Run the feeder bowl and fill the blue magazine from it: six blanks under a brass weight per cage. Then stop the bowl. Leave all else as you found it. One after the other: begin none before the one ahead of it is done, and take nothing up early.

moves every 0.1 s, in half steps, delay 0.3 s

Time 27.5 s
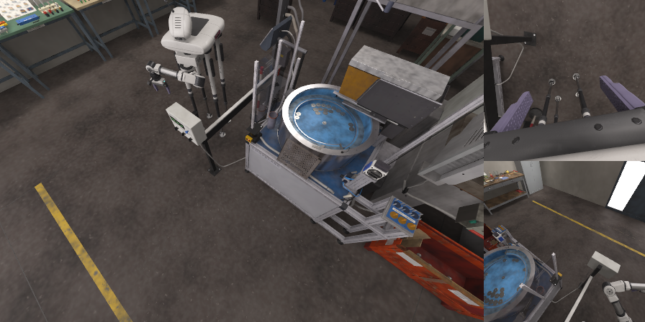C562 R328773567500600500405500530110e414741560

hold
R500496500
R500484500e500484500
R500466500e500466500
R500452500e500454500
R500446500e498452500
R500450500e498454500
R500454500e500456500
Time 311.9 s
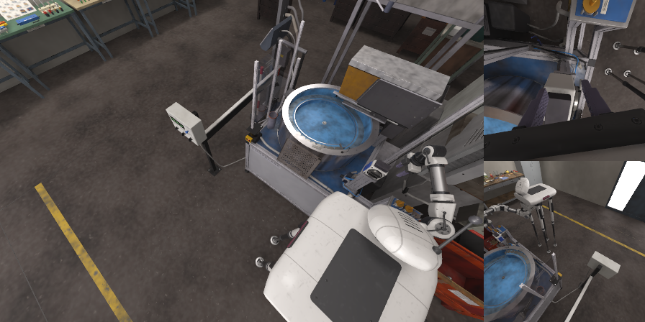C562 R734753366500600501468501405055e722721282

R429500586502482500500
R429500586500482500500
R429502586500482500500
R429502586502482500500
R429506586502484500500
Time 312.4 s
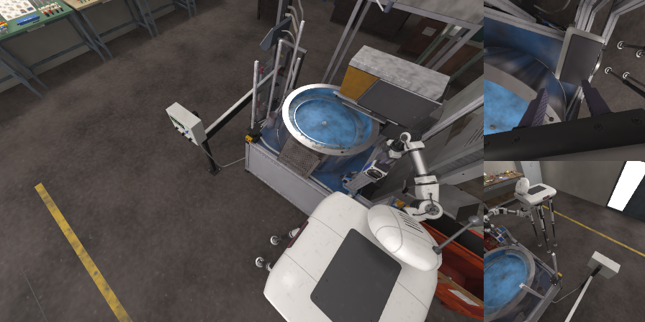C562 R716753389500600502483502401055e717721303

R431512586502484500500
R431520586502486500500
R432530584502490500500
R438544579502492500500
R442560570
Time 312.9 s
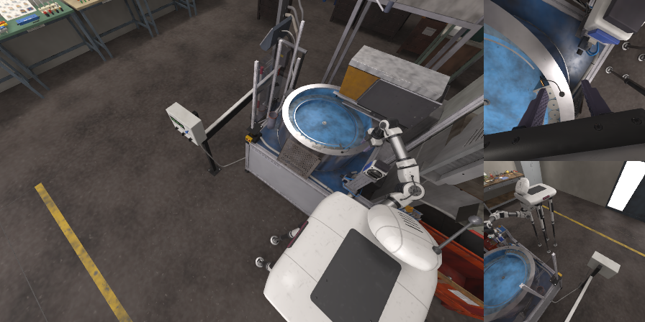C562 R697755411500600502498502400055e706722326

R456576554
R470586537
R485576521
R493556509
R500530502
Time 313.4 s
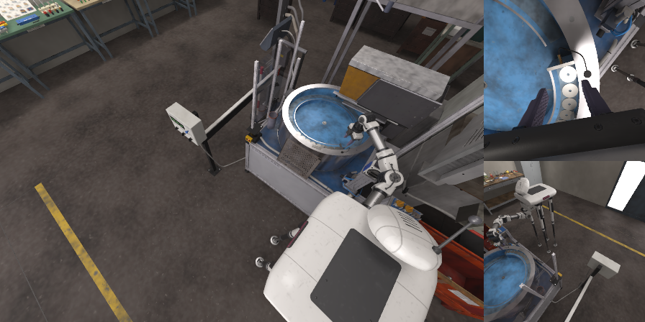C562 R684768428500600502503502400055e698728339

hold
hold
hold
hold
hold
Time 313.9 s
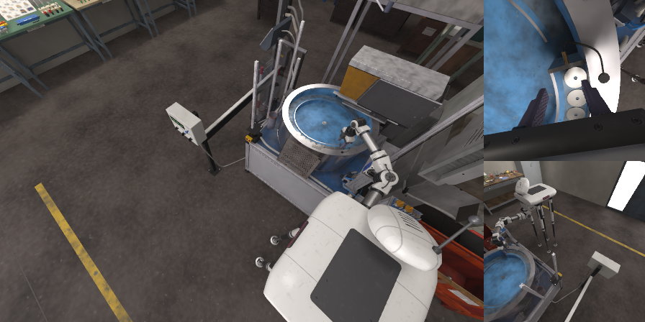C562 R682780431500600502503502400055e698734341

R498508500
R498518500
R496534501
R496542501
R496542501
R500536502
R500524500
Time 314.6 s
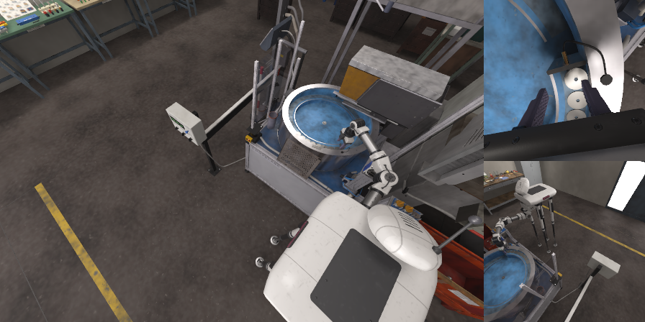C562 R681785431500600502503502400055e699737341

R500514502
R500506514
R500504524
R499504529
R500502524
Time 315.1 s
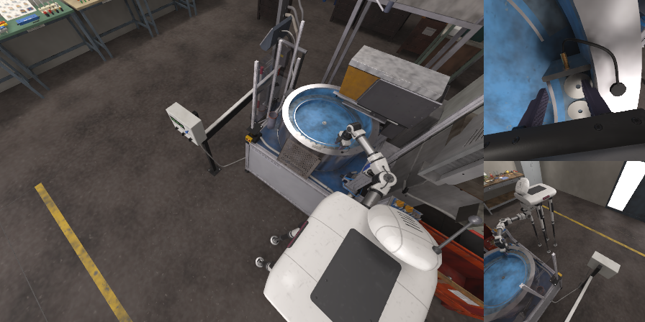C562 R681791431500600502503502400055e700739341

R500496514
R500490502
R501490480
R502496463
R501504469
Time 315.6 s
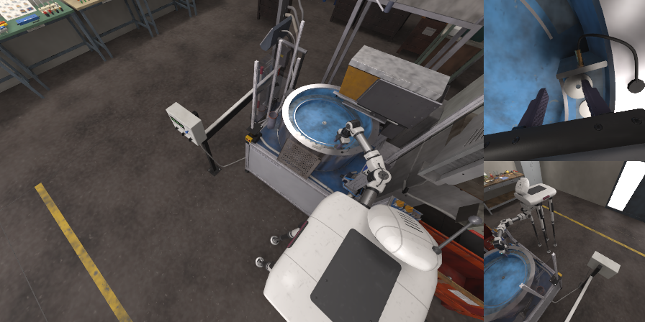C562 R681791436500600502503502400055e695740346

R500510490
R498512500
R500510502
R500506500
hold
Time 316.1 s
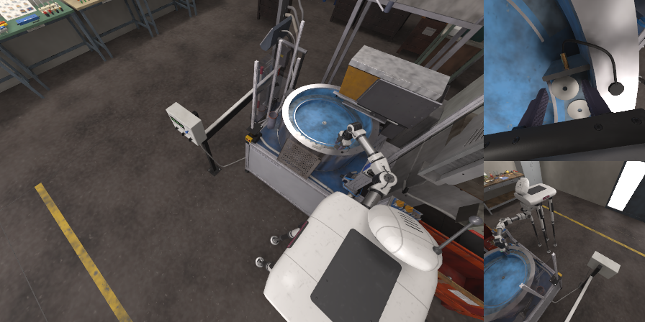C562 R681791431500600503503503400055e700739341

R500502500500498500460
R500502500500500500460
R500502500500500500460
R500502500500500500460
R500502500500500500490
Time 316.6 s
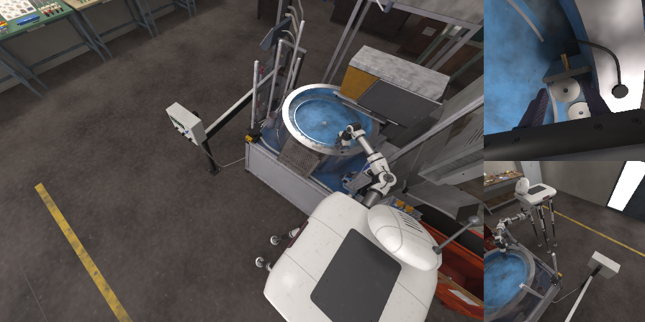C562 R681792431500600503504503400055e700740341

R500502500500500500490
R500502500500500500490
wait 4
R500480500
R500456500
R502426498
R505408493
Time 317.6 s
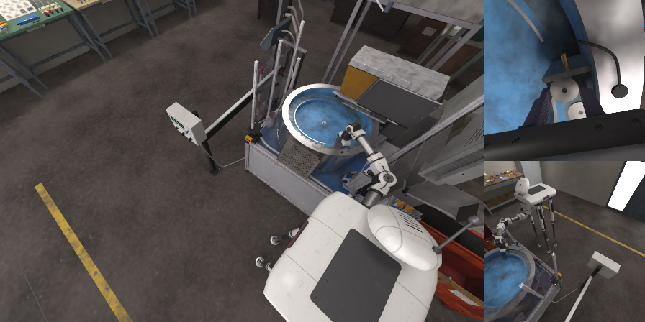C562 R681792431500600503503502400044e700740341

R514398484
R525400470
R541412451498502500500
R553426437498506500500
R561446425498508500500
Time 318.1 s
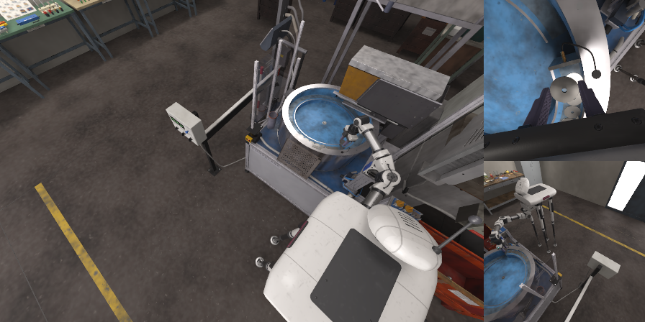C562 R683771429500600503503503400044e698731340

R566460420498512500500
R568474416498514500500
R569482414500516500500
R571492414500518500500
R571496414498518502500
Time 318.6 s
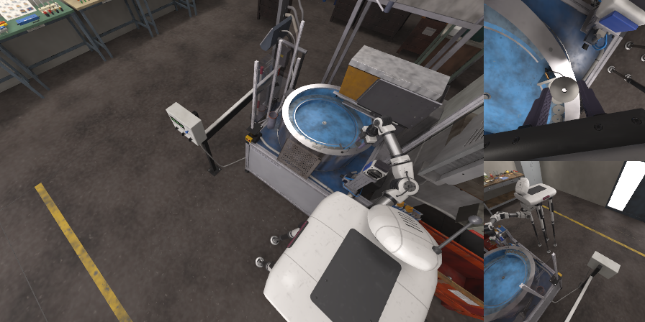C562 R698755411500600502496502400044e707722325

R571500414498518502500
R571500414498518500500
R571500414498518500500
R571500414498518500500
R571500414498518500500
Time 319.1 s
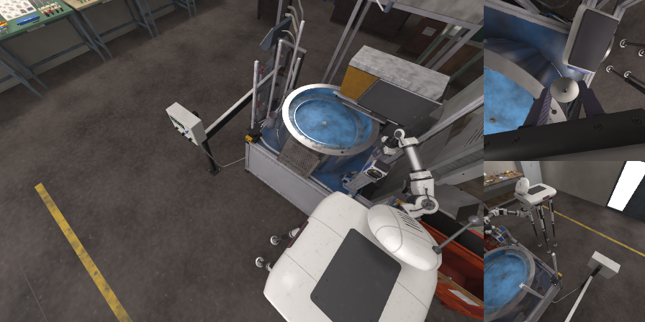C562 R718753386500600502479502402044e719721298

R571500412498516500500
R571500412498516500500
R571500414500518500500
R571500414500518500500
R571502414498518500500
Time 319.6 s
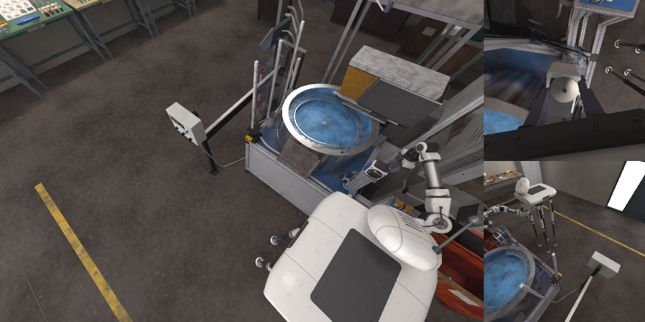C562 R736753363500600501464501407044e722722277

R571506414498518500500
R571510414498518500500
R569516414500518500500
R570520416500518500500
R570526416500516498500
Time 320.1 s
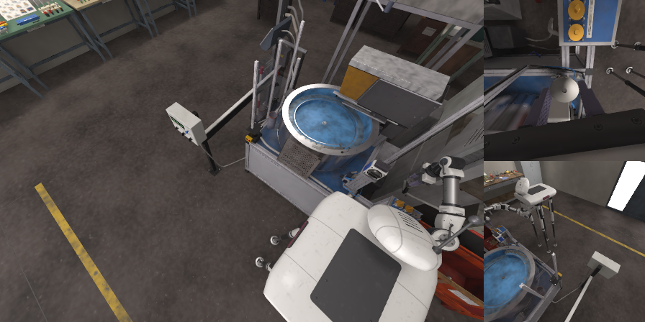C562 R753754343500600501451501413044e722724264

R568534418498516498500
R564546421498514500500
R559558428500510500500
R553572437500506500500
R544582444500504500500
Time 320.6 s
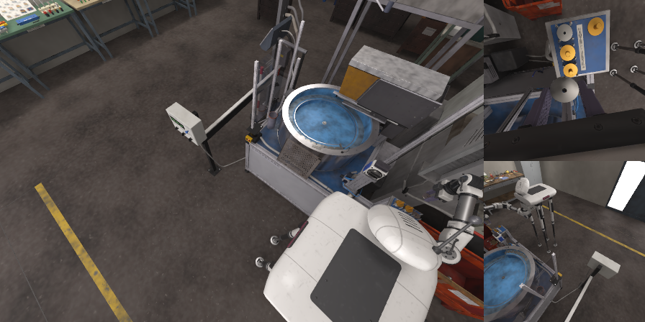C562 R771761321500600500438500421044e721728251

R532590460
R522592472
R512578488
R505558495
R500530500
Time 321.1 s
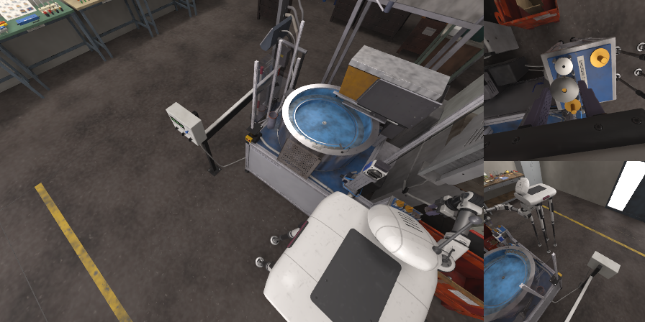C562 R783784306500600500435500424044e721741242

R498510500
hold
hold
R500506500
R502514500
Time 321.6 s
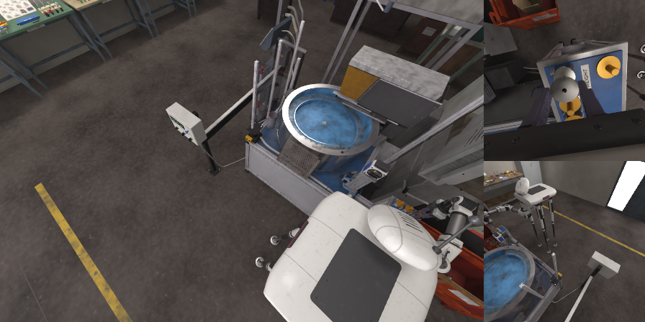C562 R783792306500600500435500424044e721744241

R502528500
R502538500
R500542500
R500540500
R500532500
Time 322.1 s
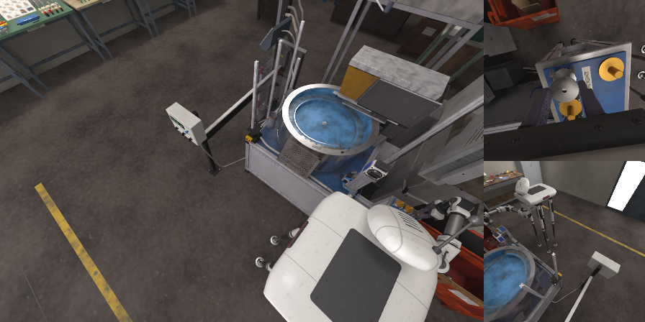C562 R784797306500600500435500424044e721747241

R500522500500500500510
R500510500
hold
hold
hold
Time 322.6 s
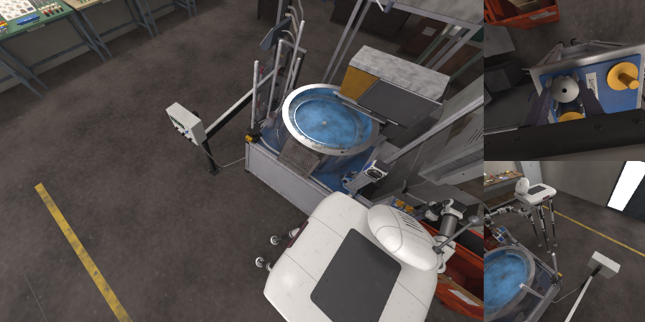C562 R784804306500600500435500424052e721750240

R500500500
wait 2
R500480500
R500456500
R498426502
R497408505
R490396512
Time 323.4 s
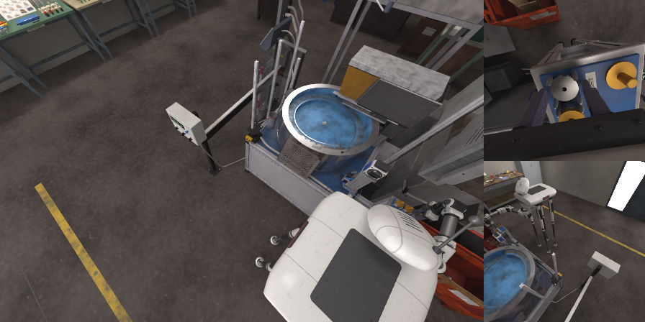C562 R784802306500600500435500424054e721750240

R481396523
R470402537500498500500
R461410549500496500500
R451422561500492500500
R444434568500490500500
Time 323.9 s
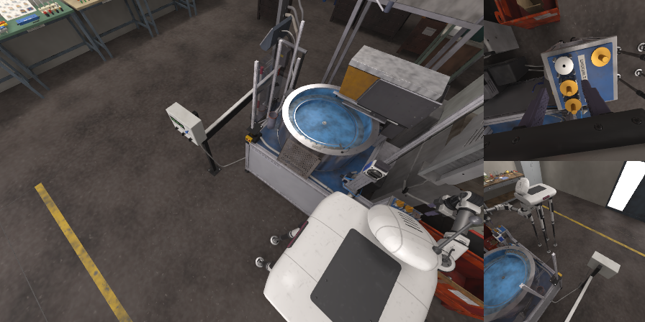C562 R780775310500600500435500424054e720735244

R439446575500486500500
R435456577500484500500
R432468584500482500500
R430476584500482500500
R431482586500482500500
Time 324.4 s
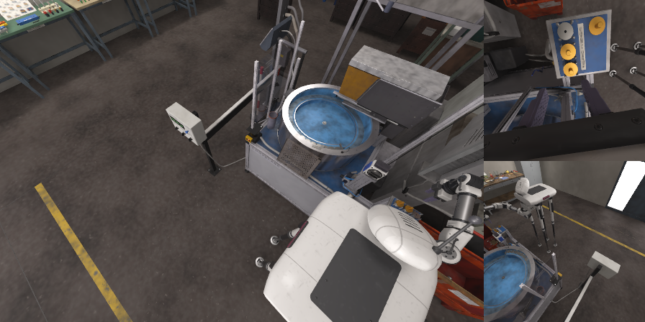C562 R767759326500600500442501418054e721728251

R431486586502482500500
R429492586502482502500
R429496586500482502500
R431498586500484500500
R429500586502484500500
